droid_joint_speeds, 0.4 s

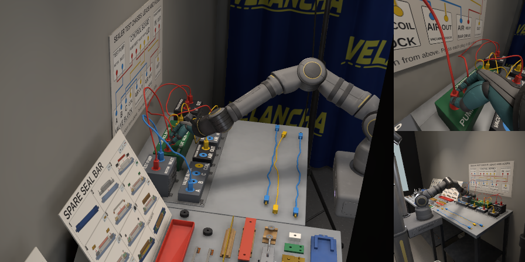R joints 21 60 46 78 -115 50 161, 716 19 97, 68 24 -69, 34 -94 1, 3, tips 13 28 104, 13 49 105, 6 37 53. Torso joints 574. Base. Camera 342 1654 969, 15 -88 -44, -98 -19 3

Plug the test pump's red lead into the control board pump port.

[-0.03, 0.05, -0.03, -0.02, -0.04, 0.00, 0.05, 1.00, 0.006, 0.027, -0.019, 0.007, -0.023, -0.019, 0.000, 0.000, 0.000, 0.000, 0.000, 0.000, 0.000]
